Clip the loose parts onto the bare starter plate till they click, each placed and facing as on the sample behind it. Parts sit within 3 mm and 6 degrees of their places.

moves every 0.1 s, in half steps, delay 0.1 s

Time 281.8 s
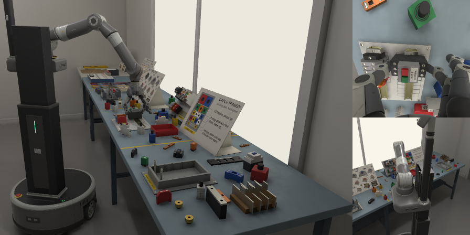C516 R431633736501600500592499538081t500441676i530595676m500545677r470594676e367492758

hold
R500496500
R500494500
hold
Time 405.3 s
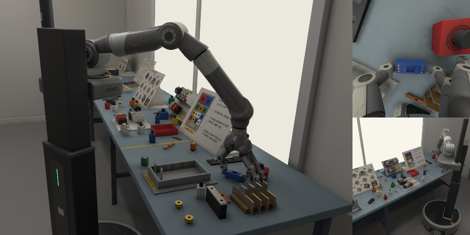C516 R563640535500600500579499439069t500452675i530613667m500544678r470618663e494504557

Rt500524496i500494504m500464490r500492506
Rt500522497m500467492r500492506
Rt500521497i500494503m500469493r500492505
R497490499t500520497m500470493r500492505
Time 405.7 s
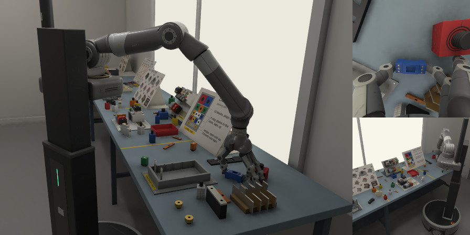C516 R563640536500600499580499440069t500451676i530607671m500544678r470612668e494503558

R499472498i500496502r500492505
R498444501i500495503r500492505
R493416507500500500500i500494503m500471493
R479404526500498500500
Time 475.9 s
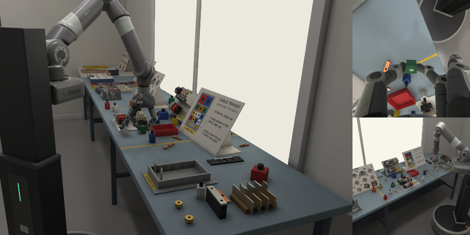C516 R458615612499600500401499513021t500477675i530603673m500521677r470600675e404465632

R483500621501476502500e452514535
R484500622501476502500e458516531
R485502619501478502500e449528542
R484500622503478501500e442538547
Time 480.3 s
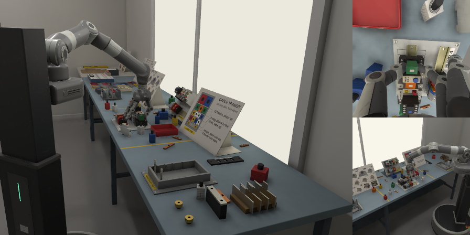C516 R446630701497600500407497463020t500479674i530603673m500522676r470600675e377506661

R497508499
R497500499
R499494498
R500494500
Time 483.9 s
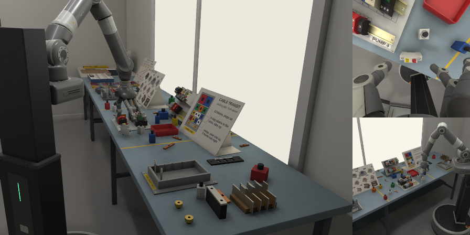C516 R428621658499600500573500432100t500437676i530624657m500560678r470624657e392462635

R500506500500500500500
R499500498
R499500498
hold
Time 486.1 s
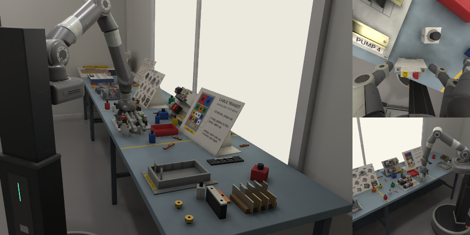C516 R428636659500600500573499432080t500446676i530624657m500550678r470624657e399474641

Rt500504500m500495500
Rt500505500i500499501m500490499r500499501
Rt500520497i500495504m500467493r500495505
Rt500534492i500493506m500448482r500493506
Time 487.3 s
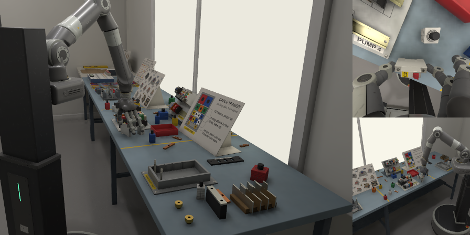C516 R428633659500600500573499432073t500450675i530604672m500546678r470606672e397471640

R502430503500482500500i500491504r500500499
R505430507500464500500r500498501
R507446510500442500500i500496502r500496502
R509460513498430501500r500494503
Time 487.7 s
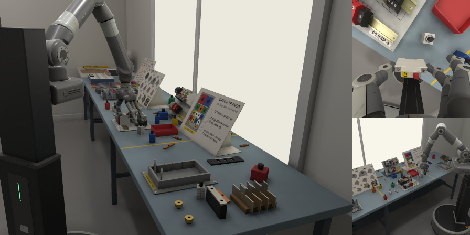C516 R429619660501600500589499455073t500450675i530595676m500546678r470602673e393461633

R510468515498426501500
R511474517500426500500
R511478517500426500500r500497501
R514482520500426500500
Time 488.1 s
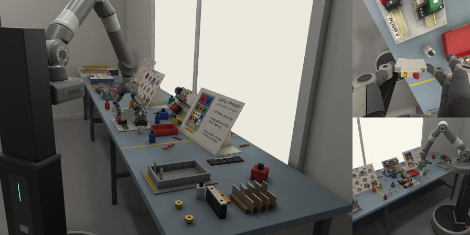C516 R431613664501600500599499511073t500450675i530594676m500546678r470598675e396458628

R515484521500428500500r500497501
R514488520500428500500
R514490520500428500500
R512492521500428500500t500522497m500466492
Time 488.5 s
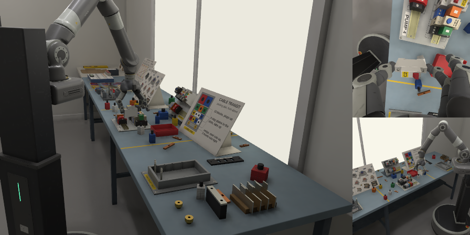C516 R435610669501600500573499568073t500449676i530594676m500546678r470595676e402458625

R513494523500426500500t500531494i500501500m500455486r500501500
R515496521500426500500t500539490m500443478
R515496521500428500500t500541489m500442477
R515498521500428500500i500499500m500441477r500499500
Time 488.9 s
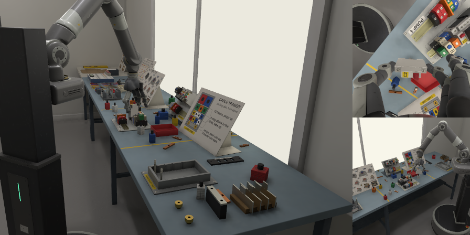C516 R438609673500600501531499595073t500450676i530596676m500546678r470596676e409459623

R514500520500426500500
R514500520500426500500
R514500520500426500500t500541488
R515502521500428500500t500539489m500444478
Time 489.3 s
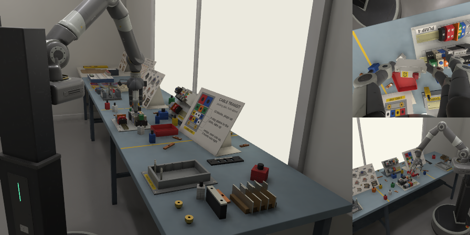C516 R441609678500600500473500596072t500450676i530594676m500546678r470595676e415463621

R516502523500428500500
R513504523500426500500t500540489m500442477
R513506523502426499500
R513508523502426499500
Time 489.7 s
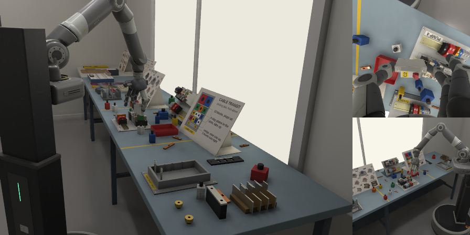C516 R444610683500600500425500566072t500450676i530594676m500546678r470595676e422467620

R513512523500426500500
R512516521500426500500
R510518522500428500500
R510524522502428499500
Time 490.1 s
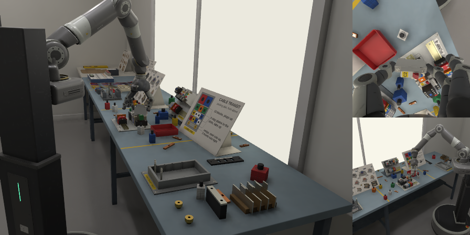C516 R447613688500600500401500515072t500450676i530594676m500546678r470595676e429474620

R507530522502426499500
R505540521500436500500
R502554521500454500500
R500556517502472499500
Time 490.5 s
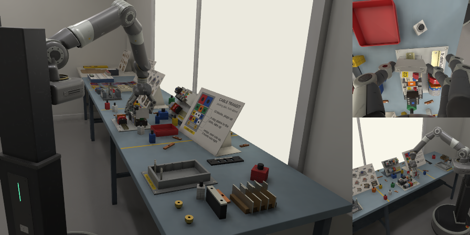C516 R448623693499600500406499467072t500450676i530594676m500546678r470595676e434485623

R498546511
R499530506
R499512503
R500500500500500500500
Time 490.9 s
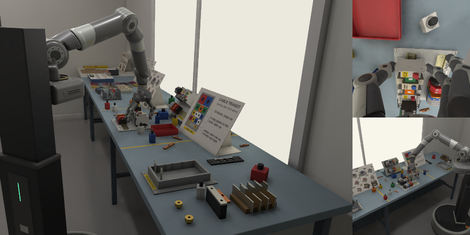C516 R448630695500600500407500463072t500450676i530594676m500546678r470595676e434490626

R499498498
hold
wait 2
R498506501500498500500
R498514504e507516503
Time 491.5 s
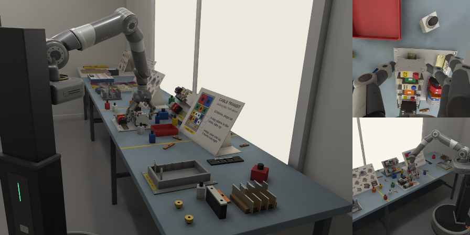C516 R447631695500600500408500462072t500450676i530594676m500546678r470595676e435491626

R498516504
R498514501
R498510501
R498512501
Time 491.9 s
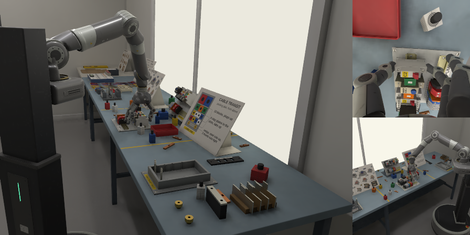C516 R447634695500600500408500462072t500450676i530594676m500546678r470595676e435494627

R500518500
R500524500
R499530498
R497532499
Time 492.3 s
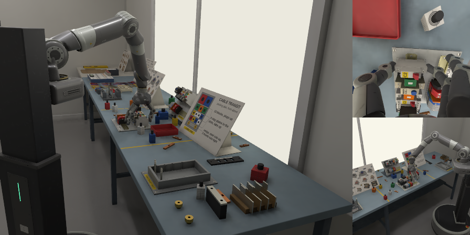C516 R447634695500600501408500462072t500450676i530594676m500546677r470595676e435495628

R497534499
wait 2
R497518499
R497506499
R497500499
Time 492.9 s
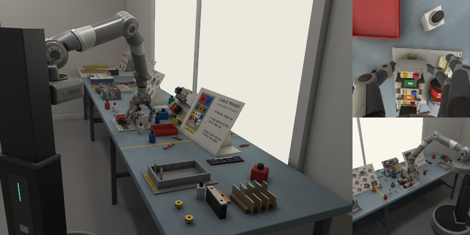C516 R447634695500600500408500462072t500450676i530594676m500546677r470595676e435494627

R497494499
R497492499
hold
hold
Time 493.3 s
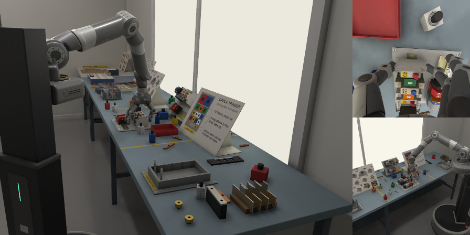C516 R447634695500600500408500462072t500450676i530594676m500545677r470595676e435494627

R500496500t500521496m500468493
R500498500t500501500m500500501
Rt500498500m500501500
Rt500498500m500502500
Rt500498500
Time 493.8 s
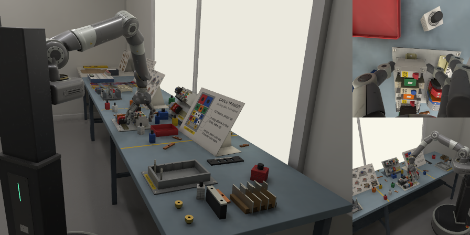C516 R447634695500600500408500462077t500447676i530594676m500548678r470595676e435494627

Rm500501500
hold
R500498500t500492500i500530481m500508500r500530481
R500484500t500485500m500506500
R500466500t500487500i500520487m500503500r500519487
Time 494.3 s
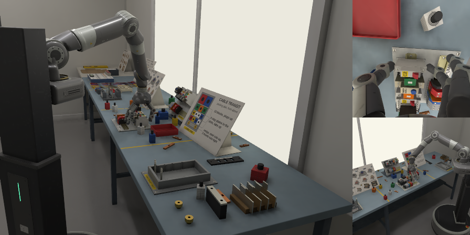C516 R447633695500600500408500462087t500443676i530610668m500553678r470611668e435493627

R500444500t500496499i500508493m500503500r500507494
R499426498498500501500t500506499r500503497
R500408500t500500499i500501500m500499500r500501499
R500398500t500505500i500501499m500501500r500502499
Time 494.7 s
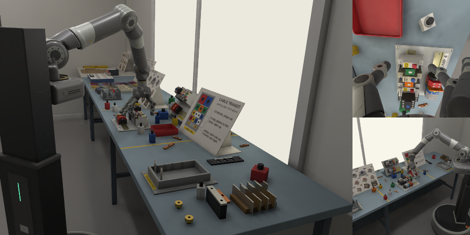C516 R447619695500600500408500462096t500437676i530624657m500556678r470624658e433482622

R500406500t500504500
R500422500i500501499
R500444500
R500464500
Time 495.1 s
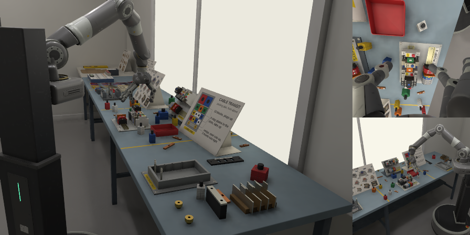C516 R447600695500600500408500462093t500440676i530624657m500556678r470624658e429472617

R500484500
hold
R500500500
hold
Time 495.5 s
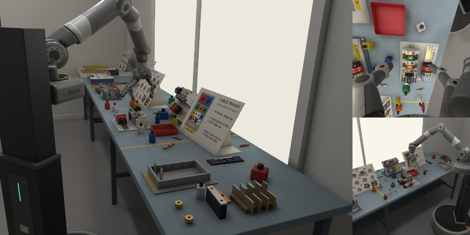C516 R447596695500600500408499462092t500441676i530625656m500556678r470623658e429471616

Rr500502498
hold
hold
hold
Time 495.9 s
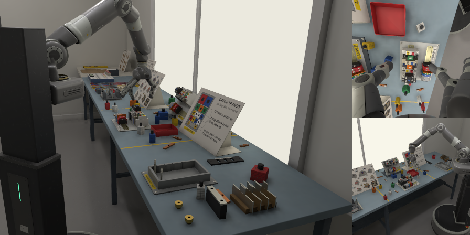C516 R447596695500600500408499462092t500441676i530625656m500556678r470623659e429471616

hold
hold
hold
hold
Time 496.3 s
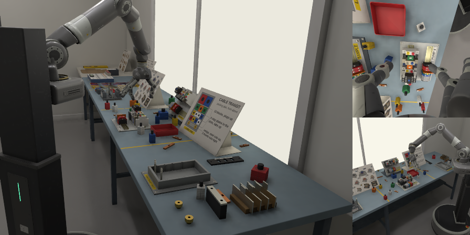C516 R447596695500600500408499462092t500441676i530625656m500556678r470623659e429471616

done
